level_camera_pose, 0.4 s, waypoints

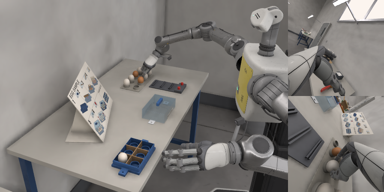R 17 886 1923, -39 90 21, -50 -2 -87, 21, tips 14 24 134, 17 75 135, 7 47 76, -11 44 67. L 100 562 697, -85 26 46, 52 27 81, 104, tips 9 10 133, 25 -112 135, 7 -113 135, -11 -113 131. Base. Camera 936, 0 48 88, 100 -1 0
R504721731461590521450498413021t500500500i500500500m500500500r500500500 L525641424415526546552527581104t500500500i500500500m500500500r500500500 B500500500

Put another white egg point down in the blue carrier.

R504715731461590521450498413006t501514497i502487497m500500495r500501495
